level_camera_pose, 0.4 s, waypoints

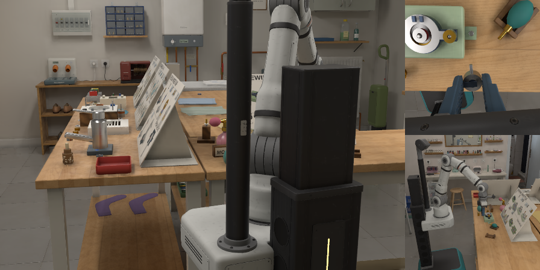R 352 361 1620, 0 100 1, 97 0 25, 25. Base. Camera 460, 0 22 98, 100 0 0
R588590655500600501597500525025 B500500500

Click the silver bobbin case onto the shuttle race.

R569589665500600501598500519000
